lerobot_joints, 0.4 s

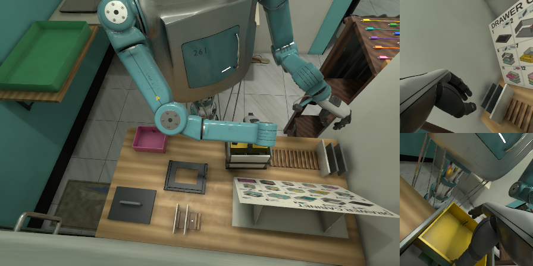R joints 55 -1 -76 64 86 -88 -93, 330 57 124, 1 -2 -100, -90 44 -1, 96, tips 15 -24 117, 21 116 120, 4 115 120. L joints 11 21 -18 121 -21 -94 51, 458 309 214, 17 19 -97, -77 -58 -25, 16, tips 15 -31 124, 21 -62 125, 4 -62 125. Torso joints 419. Base. Camera 635 -239 878, -46 14 -88, 40 91 -6
{"right_j1.pos": 55.4, "right_j2.pos": -1.2, "right_j3.pos": -75.7, "right_j4.pos": 64.3, "right_j5.pos": 86.1, "right_j6.pos": -88.0, "right_j7.pos": -93.4, "right_grip.pos": 100, "right_thumb_x.pos": 14.8, "right_thumb_y.pos": -23.6, "right_thumb_z.pos": 116.6, "right_index_x.pos": 21.5, "right_index_y.pos": 116.1, "right_index_z.pos": 119.6, "right_middle_x.pos": 3.8, "right_middle_y.pos": 114.9, "right_middle_z.pos": 120.0, "left_j1.pos": 11.4, "left_j2.pos": 20.5, "left_j3.pos": -17.8, "left_j4.pos": 120.7, "left_j5.pos": -21.5, "left_j6.pos": -94.3, "left_j7.pos": 50.7, "left_grip.pos": 17, "left_thumb_x.pos": 15.3, "left_thumb_y.pos": -31.0, "left_thumb_z.pos": 124.4, "left_index_x.pos": 21.1, "left_index_y.pos": -62.2, "left_index_z.pos": 125.4, "left_middle_x.pos": 4.2, "left_middle_y.pos": -62.4, "left_middle_z.pos": 125.4, "t1.pos": 419.4, "forward.pos": 0.0, "left.pos": 0.0, "turn_left.pos": 0.0}

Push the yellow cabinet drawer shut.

{"right_j1.pos": 56.0, "right_j2.pos": -0.4, "right_j3.pos": -76.5, "right_j4.pos": 67.7, "right_j5.pos": 84.2, "right_j6.pos": -87.4, "right_j7.pos": -91.4, "right_grip.pos": 100, "right_thumb_x.pos": 15.8, "right_thumb_y.pos": -21.6, "right_thumb_z.pos": 117.8, "right_index_x.pos": 21.5, "right_index_y.pos": 118.0, "right_index_z.pos": 117.6, "right_middle_x.pos": 3.8, "right_middle_y.pos": 115.5, "right_middle_z.pos": 119.7, "left_j1.pos": 11.4, "left_j2.pos": 20.5, "left_j3.pos": -17.8, "left_j4.pos": 120.7, "left_j5.pos": -21.5, "left_j6.pos": -94.3, "left_j7.pos": 50.7, "left_grip.pos": 17, "left_thumb_x.pos": 15.4, "left_thumb_y.pos": -30.8, "left_thumb_z.pos": 124.4, "left_index_x.pos": 21.0, "left_index_y.pos": -62.2, "left_index_z.pos": 124.7, "left_middle_x.pos": 4.3, "left_middle_y.pos": -62.6, "left_middle_z.pos": 125.5, "t1.pos": 419.5, "forward.pos": 0.0, "left.pos": 0.0, "turn_left.pos": 0.0}
